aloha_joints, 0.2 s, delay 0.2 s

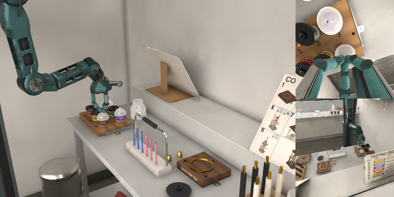R joints -31 -3 102 20 -64 149, 360 207 109, 1 0 -100, -51 -86 -1, 0, tips 0 -8 153, 6 3 153, -7 4 153. Torso joints 839. Base. Camera 368 -1299 736, 13 92 -36, 99 -15 -3
[-0.544, -0.046, 1.781, 0.345, -1.114, 2.593, 0.00, 0.000, -0.008, 0.153, 0.006, 0.003, 0.153, -0.007, 0.004, 0.153, 0.839, 0.000, 0.000, 0.000]

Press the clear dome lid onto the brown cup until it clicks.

[-0.547, -0.043, 1.724, 0.353, -1.073, 2.581, 0.00, 0.000, -0.004, 0.151, 0.000, 0.000, 0.150, 0.000, 0.000, 0.150, 0.838, 0.000, 0.000, 0.000]
